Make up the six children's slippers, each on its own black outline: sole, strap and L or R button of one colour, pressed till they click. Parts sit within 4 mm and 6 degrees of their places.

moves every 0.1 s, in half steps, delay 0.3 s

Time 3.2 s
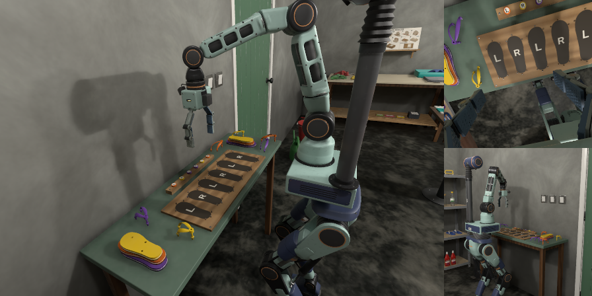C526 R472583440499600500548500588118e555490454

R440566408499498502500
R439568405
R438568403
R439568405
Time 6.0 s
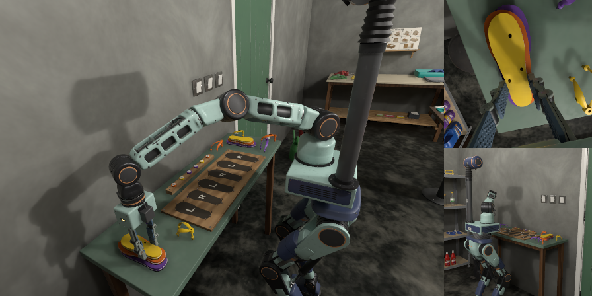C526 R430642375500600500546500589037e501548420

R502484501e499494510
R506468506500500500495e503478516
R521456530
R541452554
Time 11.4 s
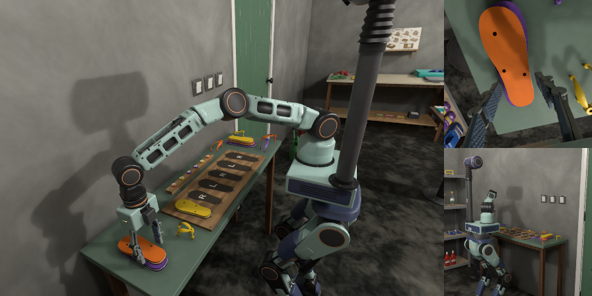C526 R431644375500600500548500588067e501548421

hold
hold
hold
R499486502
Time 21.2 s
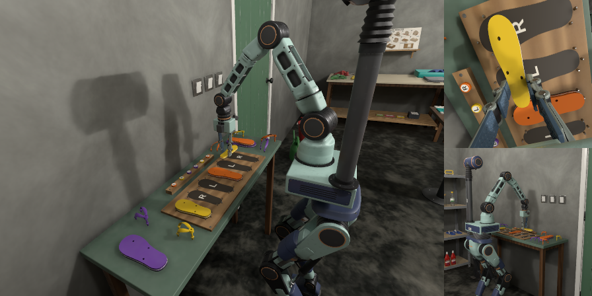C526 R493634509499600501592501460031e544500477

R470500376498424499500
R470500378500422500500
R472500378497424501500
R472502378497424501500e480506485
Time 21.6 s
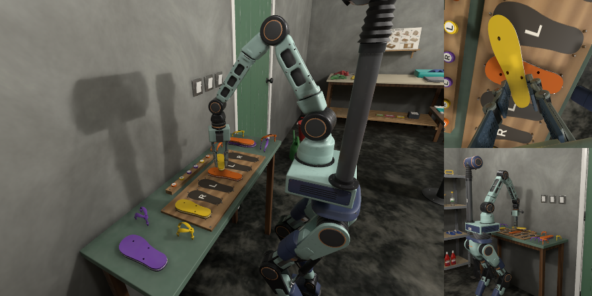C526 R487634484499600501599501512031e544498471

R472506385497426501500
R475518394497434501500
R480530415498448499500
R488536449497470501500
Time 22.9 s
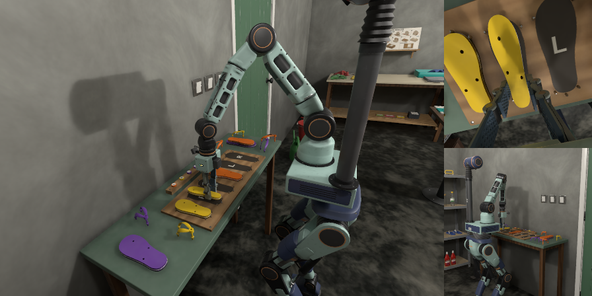C526 R477643441498600499550502587031e529505461

R500518500501500503526
R500510500
hold
hold
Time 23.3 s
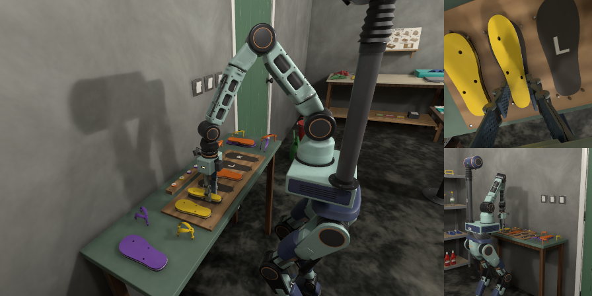C526 R477646441494600500549503587031e528505459

hold
hold
hold
hold
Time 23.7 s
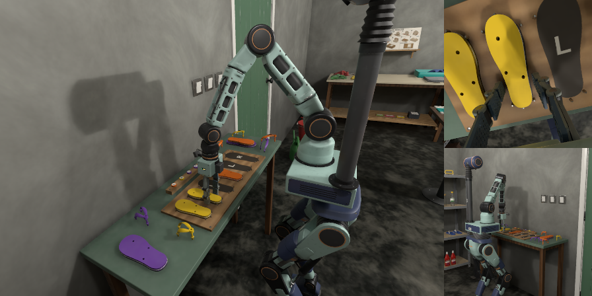C526 R477647441494600500549503587058e528505459

R498482499
R494464492500500500514
R476454464
R455456434501500498500
R439468407499500496500
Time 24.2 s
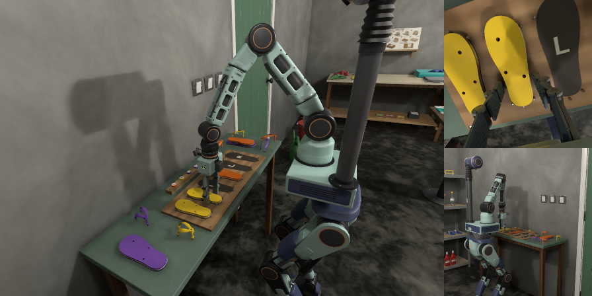C526 R476645441494600500550503587058e529505459

R429484393499502496500e448538461
R424492388e441548455
R423494385501502498500e442554447
R425494386
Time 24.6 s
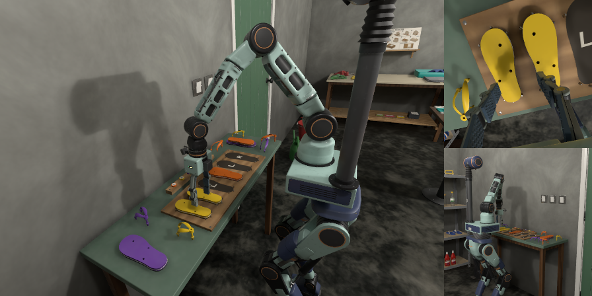C526 R466636425496600500550502587072e527505454

R424496388500500500500
R423498390498500499500
R425504390498502499500
R434522403
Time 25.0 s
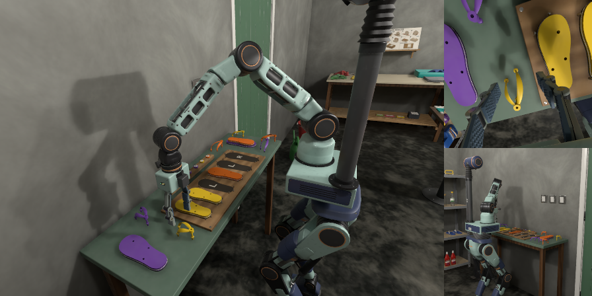C526 R447634397499600501551500586072e512521438

R445540420499500502500
R465546454499500502500
R484542480
R493524496
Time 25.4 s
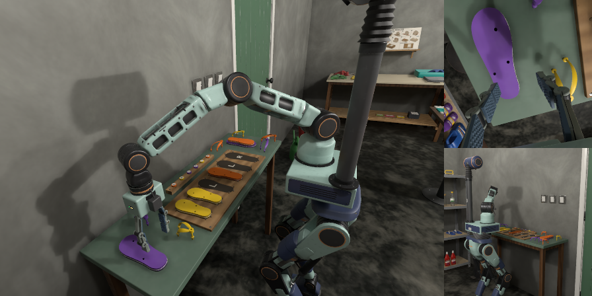C526 R434638378501600501552499586072e504537425

hold
R499500502
hold
R499500502
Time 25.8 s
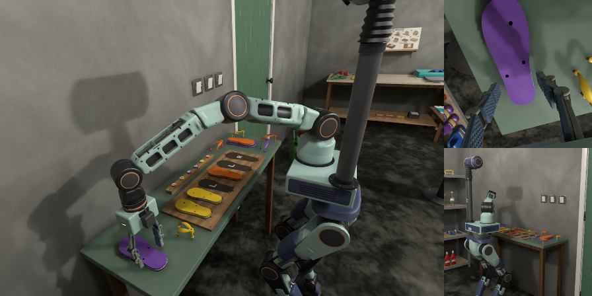C526 R431645373500600500552500586072e501549419

R500508500
R500518500
R500522500
R500518500500500500463
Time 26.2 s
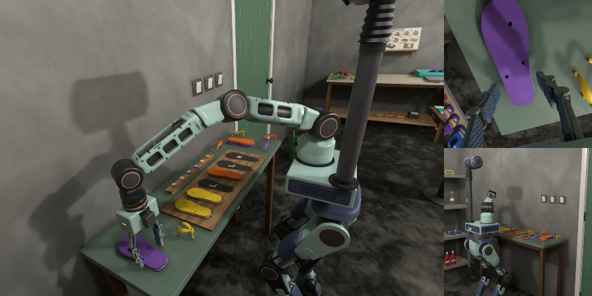C526 R431645374500600500552500586072e501549419

R498510499
R498504499
R500502500
hold
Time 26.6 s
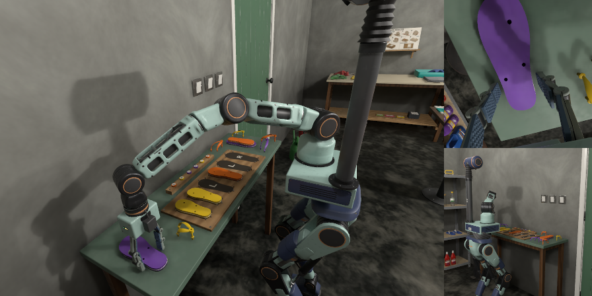C526 R431649374500600500552500586068e501551419

hold
hold
hold
hold
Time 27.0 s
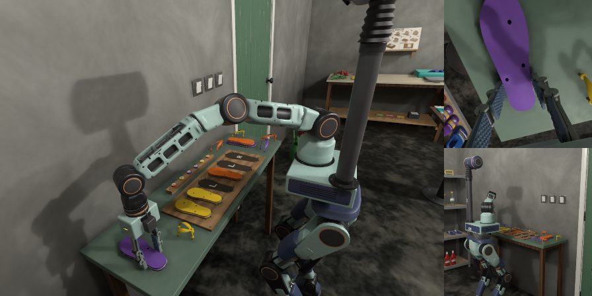C526 R431649373499600500552500586049e501551419

hold
hold
R500484500
R501464503500500500495
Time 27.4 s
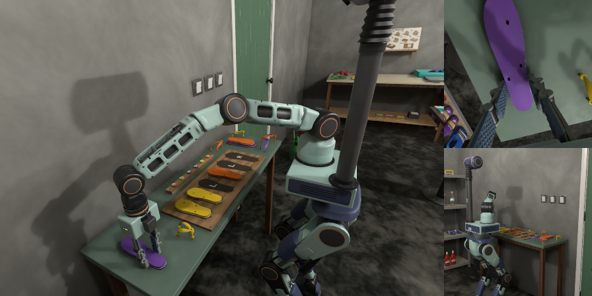C526 R431649373499600500552500586039e501551419

R508432513
R519416530e515430537
R535428558
R549460584
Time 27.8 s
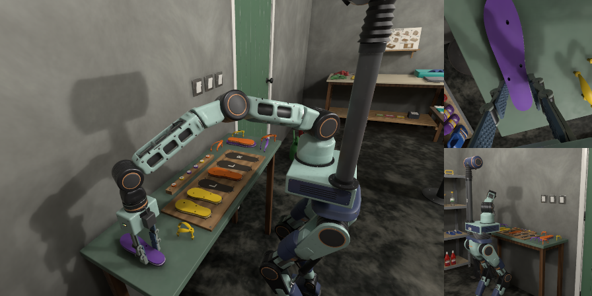C526 R431644374499600500552500586039e501548419

R561486599499498497500
R568498605
R568502605501498498500
R569502608
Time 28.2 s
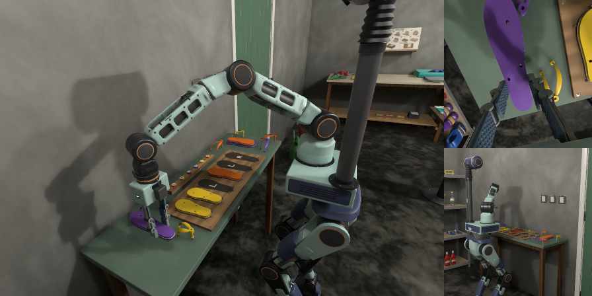C526 R440631388499600500551501586038e507530431

R570502610
R568502610501498496500e548456558
R567502607e549462555
R567502607501498498500e552464547
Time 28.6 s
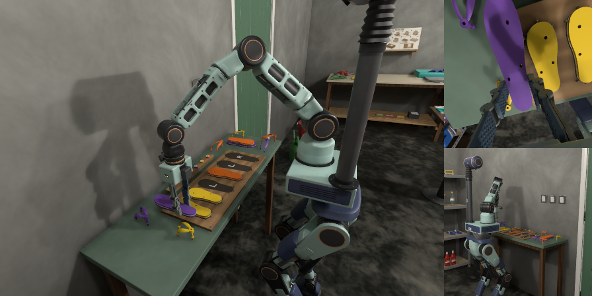C526 R455632412499600500550501586038e518514446

R568502605e555466544
R566502605503498499500e554472540
R565502607503498499500
R566502609
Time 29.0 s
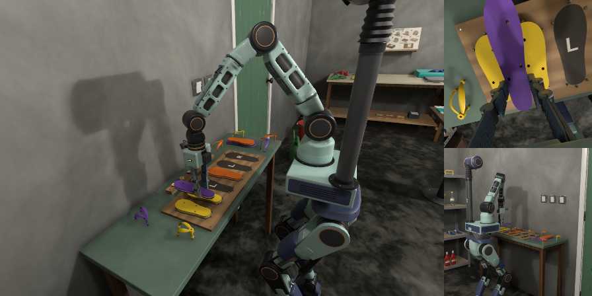C526 R470632436499600500549501587038e530504458

R567502607500498500500
R567502607
R567502607503498499500
R565502607
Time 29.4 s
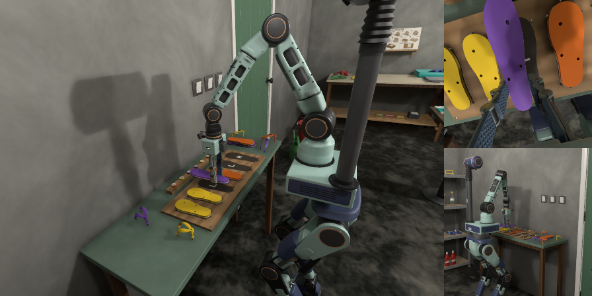C526 R485633460499600500548500588038e542498466

R566502605501498498500
R565506602
R557518593502498501500
R546532575
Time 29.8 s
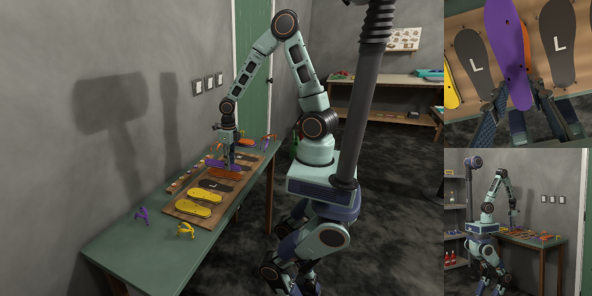C526 R502634487499600500546500589038e555495474

R528538543
R509536516
R501522503
hold
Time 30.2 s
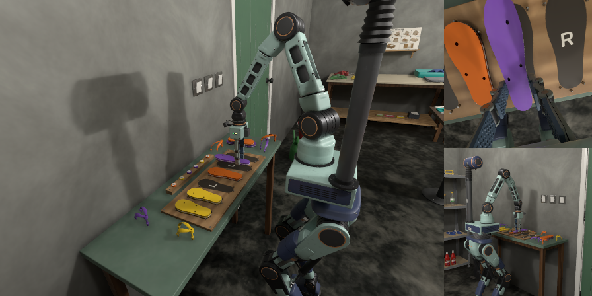C526 R512639503499600500546500589038e559496481

hold
hold
hold
R500506500
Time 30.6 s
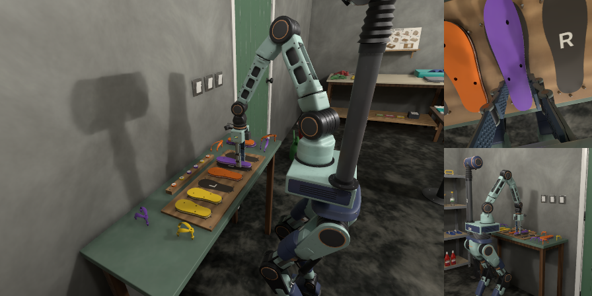C526 R513643504499600501545499589038e556499484

R500514500
R500520500e489510515
R500518500501500498529e489510513
R500510500
hold
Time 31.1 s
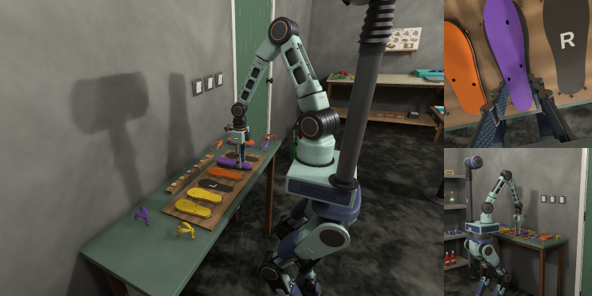C526 R513645504499600501545499589038e555499485

hold
hold
hold
hold
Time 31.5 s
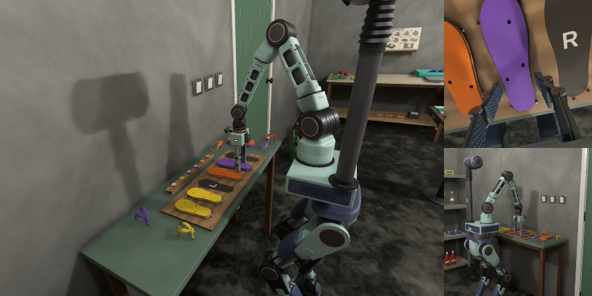C526 R513647504500600501545499589068e553501487

hold
R500482500
R501464504500506500500
R500456525500526500500
R498456548500552500500
R498470569500574500500
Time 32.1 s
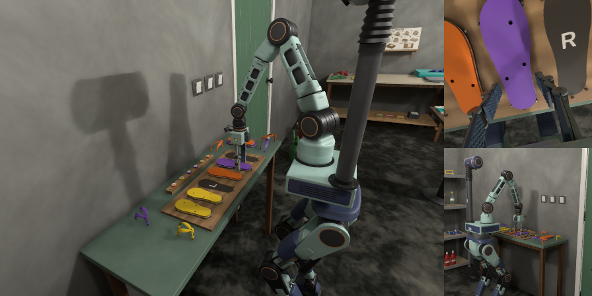C526 R513643504500600501547499588067e556499485

R497484583500590500500
R498494588500596500500
R498498588501596498500
R498498588501596498500
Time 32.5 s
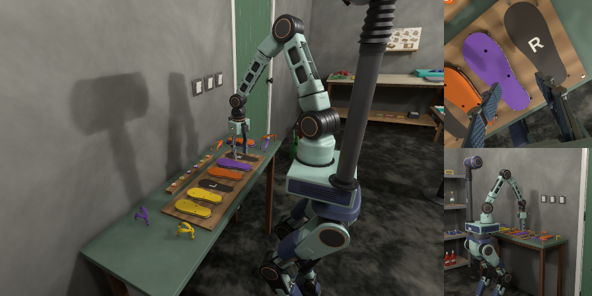C526 R513636518500600501585499552067e557498485

R498498588502596501500e480524529
R498496588502596501500e480526529
R498496588503596499500e475530530
R496498587503596499500
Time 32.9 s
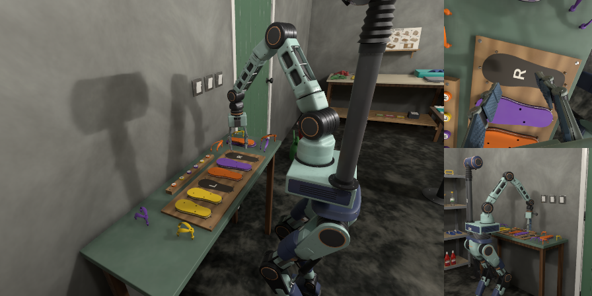C526 R512635536501600500599499489067e553502489

R498498588502598501500
R498496588502596501500
R497496590503596499500
R496498587503596499500
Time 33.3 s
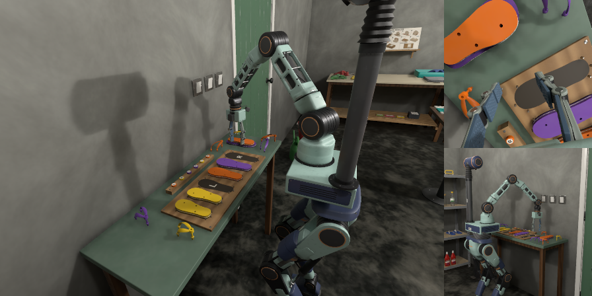C526 R512634555501600499566499425067e548509496

R498502588503596499500
R499514578504586501500
R497528564504572501500
R499536540503544499500
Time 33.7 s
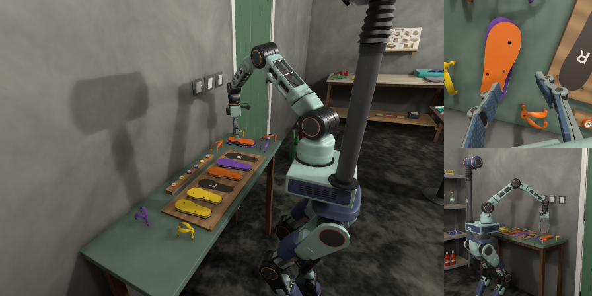C526 R512633575501600499497499400067e541519503

R501536517503518499500
R501522503502504501500
hold
hold
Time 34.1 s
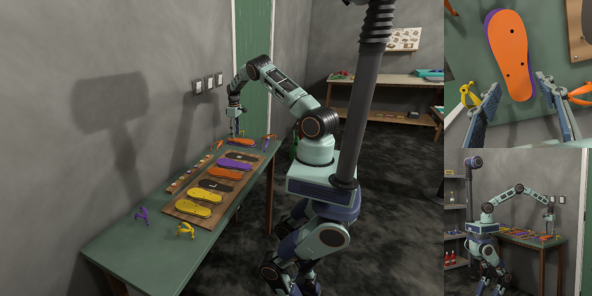C526 R511641587501600499453500412068e536533512

hold
R498510499
R498518499
R500522500
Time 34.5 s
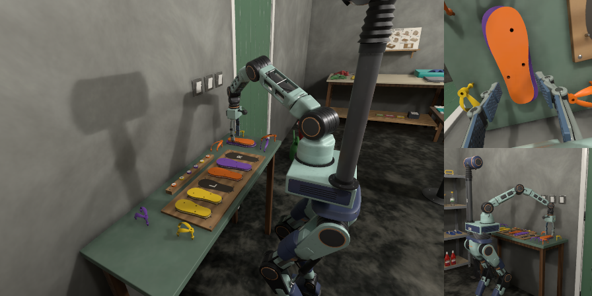C526 R511641587500600500453500412067e536533512

R500518500500500500463
R500512500
hold
hold
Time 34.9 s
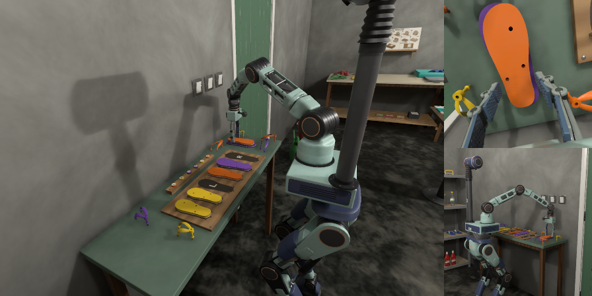C526 R511645586500600500453500412067e536535512

hold
hold
hold
R500502500
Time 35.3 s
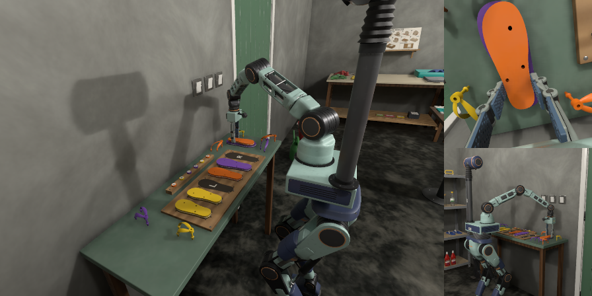C526 R511646587500600500453500412047e535536513

hold
hold
R499484496500496500500
R498466487500490500500
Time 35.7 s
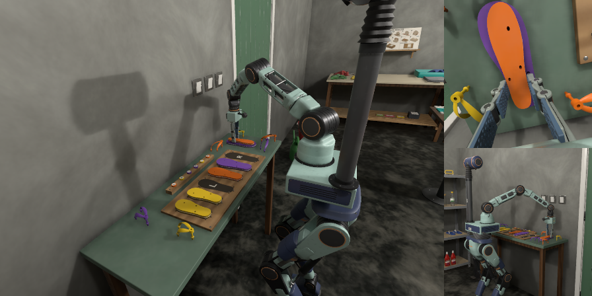C526 R511646587500600500453500412035e535536513

R492458455500468500500e512444470
R485462419500442500500
R480474392498422499500
R479488375496412499500
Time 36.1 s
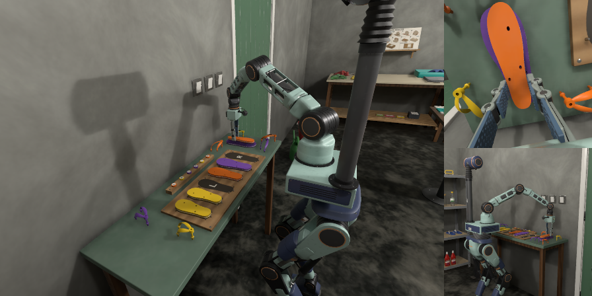C526 R511641584500600500459500409035e536533511

R477494368496406499500
R477494368496404499500
R476496365496404499500
R478496366496404499500
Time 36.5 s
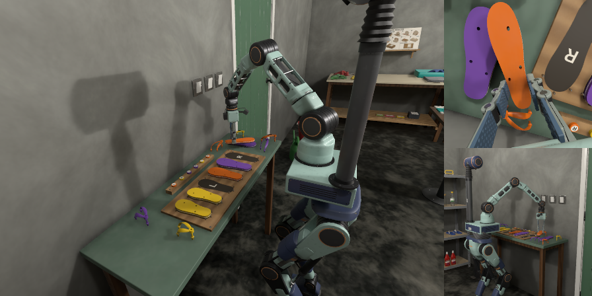C526 R506637559500600501519500402035e539516499

R478494366496404499500
R478496366496404499500e520470458
R477496368498404499500
R477496370498404499500
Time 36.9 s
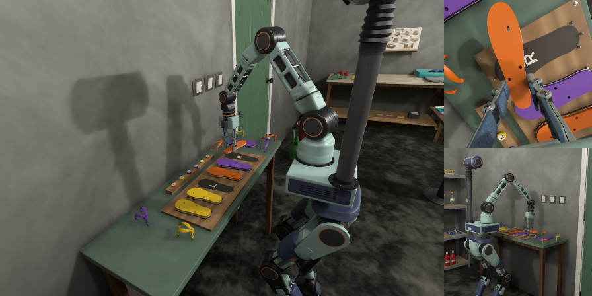C526 R500636526501600500586499449035e544503484

R477496368496406499500
R478496366496404499500
R479496370498406499500
R477500374498410499500
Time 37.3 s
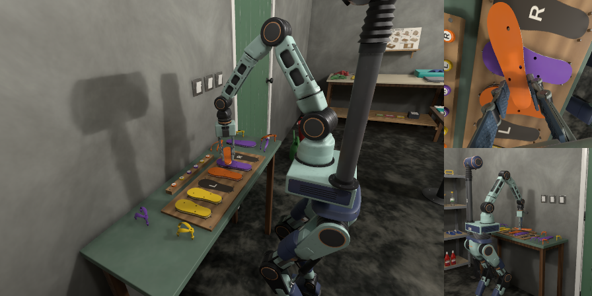C526 R495635496502600501598498521035e546498474

R479512387498420499500
R484526410498434499500
R491536444498460499500
R496536475499484502500
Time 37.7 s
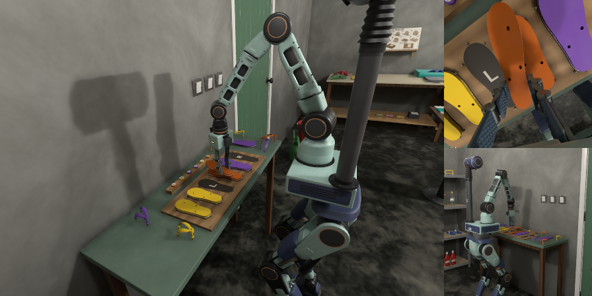C526 R490635471501600503568497574035e545497468

R499522496499496502500
R500506500
hold
R500500500
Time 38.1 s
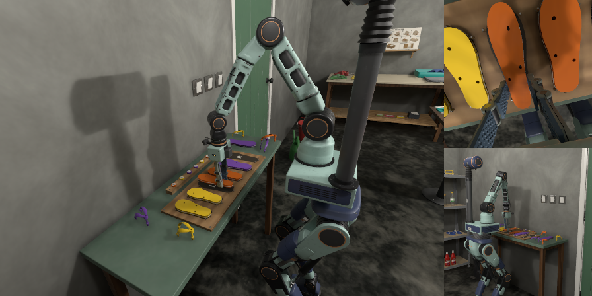C526 R489642461501600503546497589035e538500466

R500502500
R500508500
R499516502e489508507
R499518502502500501500e485510506
R500518500502500501527
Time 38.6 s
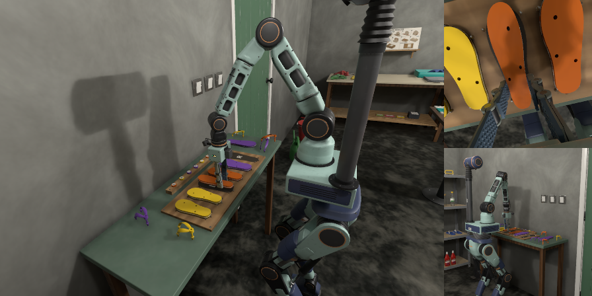C526 R489643461501600503546497589035e537501466

hold
R500504500
hold
hold
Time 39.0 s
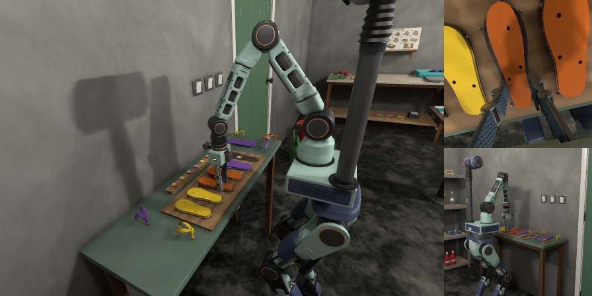C526 R489647461501600503546497589045e534503467

hold
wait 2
R499482502
R500466506500504500500
R504458527500520500500
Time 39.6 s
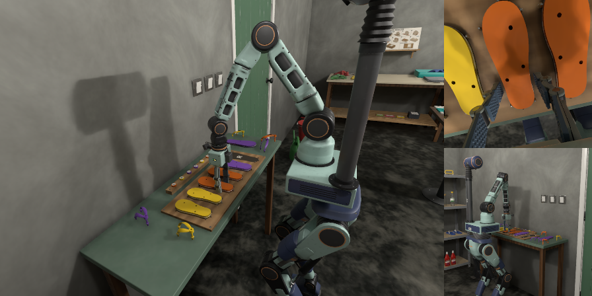C526 R489647461501600504546497589062e534503466

R508458551500538500509
R514472583500560500500
R518486608500578500500
R518496620498586499500
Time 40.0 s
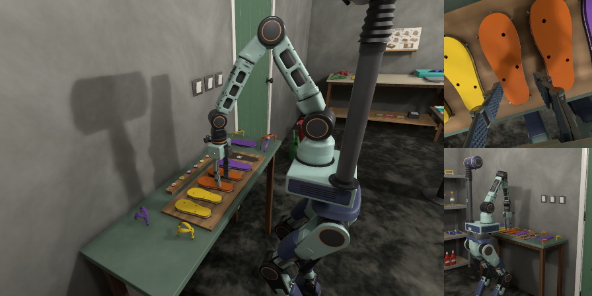C526 R489639467501600504559497581062e541498467

R520498623500588500500
R521500623502588501500
R520500621502586501500
R520502621500586500500
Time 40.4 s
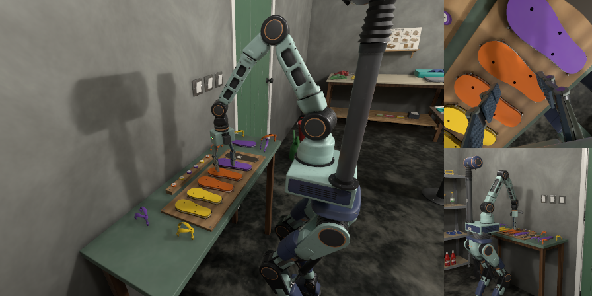C526 R493637489502600501592497538071e544498472

R519502625502588501500e495522545
R520500623502588501500
R520500623502588501500
R520500623502588501500
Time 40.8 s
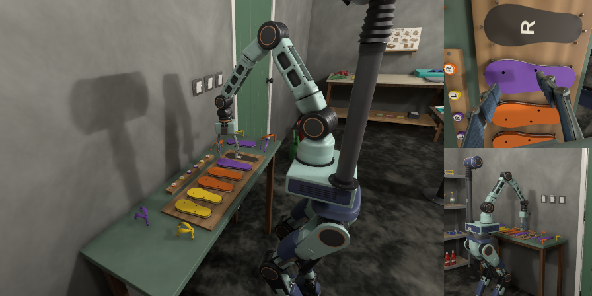C526 R498637516502600499596498472071e544501480

R519502625504588499500
R521502625504588499500
R518500620502586501500
R520502623504586501500
